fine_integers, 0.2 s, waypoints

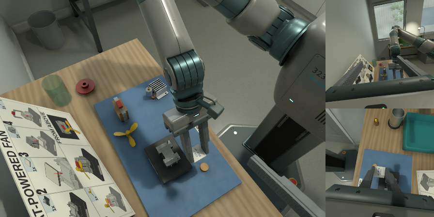R 448 -145 117, 8 39 -92, 98 -20 0, 39. L 571 -33 395, -11 -99 -13, -99 11 1, 128. Camera 675 -38 724, -35 -39 -85, -75 67 0
44785,-14519,11698,-21993,-18011,-4616,3882,57104,-3282,39534,12221,-13525,10646,12800

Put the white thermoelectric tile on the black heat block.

48195,-19170,12399,-22071,-17912,-4628,2883,57146,-3331,39526,12221,-13532,10650,12800
